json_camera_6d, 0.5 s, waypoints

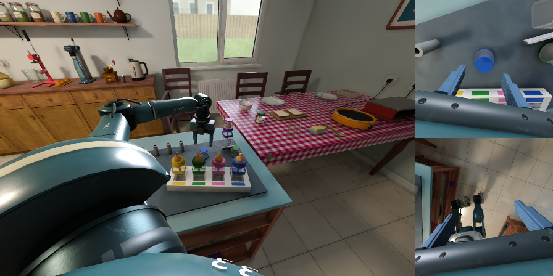R 453 66 5, 0 81 59, 69 43 -58, 110. L -21 23 695, 0 81 58, 97 14 -21, 67. Base. Head 46 36. Camera 532, 0 -81 -59
{"right": {"position": [0.453, 0.066, 0.005], "rotation": [0.721, -0.408, 0.560, 0.693, 0.425, -0.582], "gripper": 0.110}, "left": {"position": [-0.021, 0.023, 0.695], "rotation": [0.251, -0.563, 0.787, 0.968, 0.143, -0.206], "gripper": 0.067}, "base": [0.000, 0.000, 0.000], "head": [0.805, 0.629]}

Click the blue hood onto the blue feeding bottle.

{"right": {"position": [0.453, 0.066, 0.005], "rotation": [0.721, -0.408, 0.560, 0.693, 0.425, -0.582], "gripper": 0.110}, "left": {"position": [-0.020, 0.043, 0.714], "rotation": [0.191, -0.578, 0.793, 0.982, 0.110, -0.156], "gripper": 0.067}, "base": [0.000, 0.000, 0.000], "head": [0.805, 0.629]}
